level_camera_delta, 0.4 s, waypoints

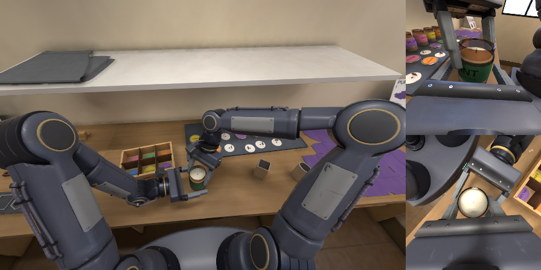R -18 496 264, -26 90 -34, -80 0 61, 66. L -10 531 266, 95 14 28, 28 -1 -96, 94. Base. Head -8 46. Camera 635, 0 73 69, 100 0 0

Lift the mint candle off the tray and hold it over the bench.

R500504500500501500490 L500500500500500500432 B500500500 E501500
